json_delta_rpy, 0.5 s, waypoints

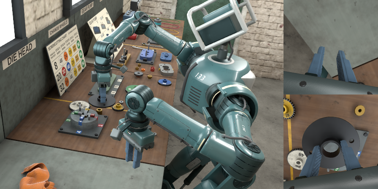R 480 -59 127, -2 0 -100, -12 99 0, 39. L 394 371 151, 1 1 -100, 52 -85 -1, 25. Base. Camera 511 1096 760, -15 -87 -47, -99 12 9

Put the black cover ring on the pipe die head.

{"right": {"position": {"x": 71.2, "y": 19.1, "z": -16.1}, "rotation": {"roll": 0.3, "pitch": -0.6, "yaw": 17.5}, "grip": 0.01}, "left": {"position": {"x": -0.2, "y": 0.0, "z": 0.0}}}
